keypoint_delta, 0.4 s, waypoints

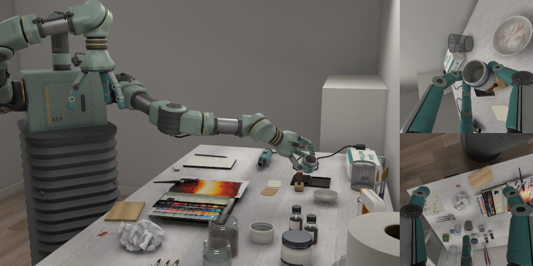R -288 179 1263, 0 100 0, 89 0 45, 142, tips 0 -82 147, 71 41 147, -71 41 147. L 375 412 1501, 80 51 32, -15 69 -71, 34, tips 0 53 147, 9 -4 147, -10 -6 147. Camera 552, 0 21 98, 100 1 0

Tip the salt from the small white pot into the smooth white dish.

R500500500499500500499500500 L546525494499496507513505460t500489500i500502500m501510497
